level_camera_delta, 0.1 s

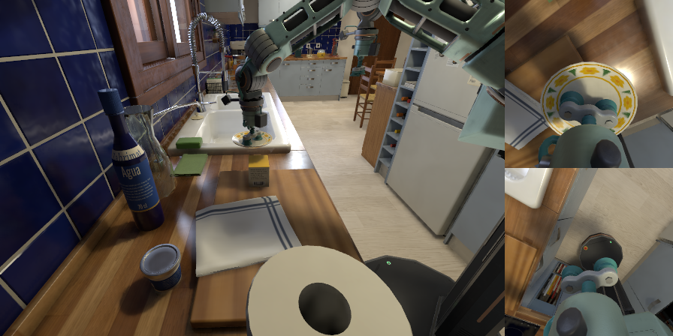R 362 123 841, 0 100 0, 69 0 72, 40. L -6 284 647, 0 100 1, 69 0 72, 0. Camera 410, -1 50 86, 100 2 0

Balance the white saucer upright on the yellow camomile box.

R500500500 L512512460499500499500
